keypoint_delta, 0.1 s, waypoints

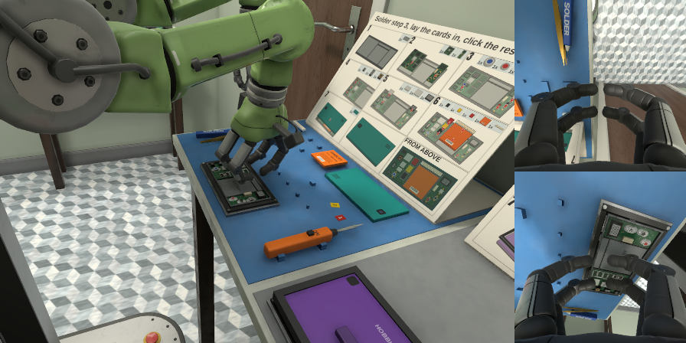R 6 327 525, -11 98 14, -76 0 -65, 17, tips 19 -16 131, 18 17 131, -18 15 130, -18 -15 131. L -2 265 803, 1 100 0, -38 0 92, 6, tips 19 11 130, 18 -11 130, -18 -11 131, -18 11 130. Base. Camera 350, 3 53 85, 100 -6 0

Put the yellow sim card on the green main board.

R526500490488501495502501493t500500500i500499500m500500500r500500500 L500501500502499496499499505t500499500i500500500m500500500r500500500 B500500500
